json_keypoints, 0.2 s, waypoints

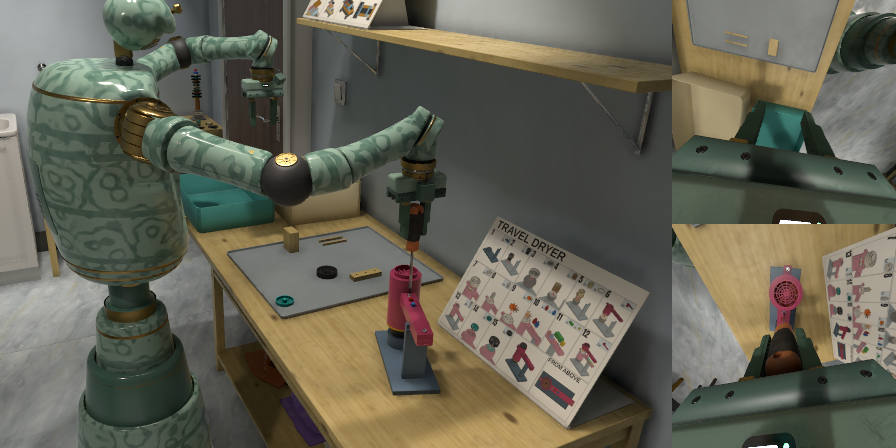R 509 -479 311, 1 0 -100, 100 -6 1, 33. L 444 225 391, 0 -1 -100, -100 -1 0, 50. Base. Camera -168 -1437 792, 43 82 -38, 89 -45 3
{"right": {"points": [507.6, -478.8, 431.4, 482.7, -477.6, 311.1, 535.2, -480.6, 311.7]}, "left": {"points": [444.6, 225.9, 510.6, 409.3, 224.4, 390.7, 479.6, 224.9, 390.6]}, "base": [0.0, 0.0, 0.000]}

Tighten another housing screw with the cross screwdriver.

{"right": {"points": [510.7, -480.3, 426.0, 492.8, -469.1, 305.9, 528.4, -492.9, 306.0]}, "left": {"points": [445.3, 225.0, 510.7, 410.0, 223.6, 390.8, 480.2, 224.1, 390.7]}, "base": [-0.1, 0.1, 0.000]}
